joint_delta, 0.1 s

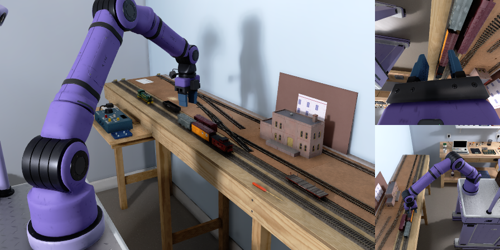R joints -44 41 -13 81 10 59 98, 807 346 152, -1 0 -100, 94 35 -1, 44. Camera 133 -961 590, 43 84 -34, 88 -47 -3

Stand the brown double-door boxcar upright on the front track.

R514573484401525530570500
